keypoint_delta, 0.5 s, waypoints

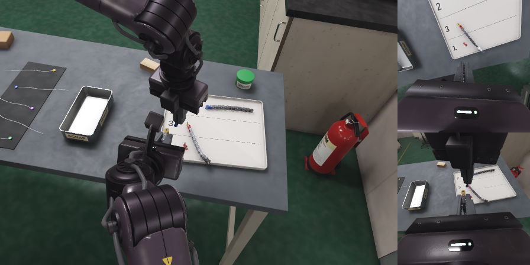R -32 511 366, 17 54 83, 98 0 -20, 9. L -2 521 435, 4 100 8, 89 0 -46, 2. Camera 688, 6 80 60, 100 -8 0

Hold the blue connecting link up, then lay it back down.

R500500500509500499491500503 L493500486495499502502499498
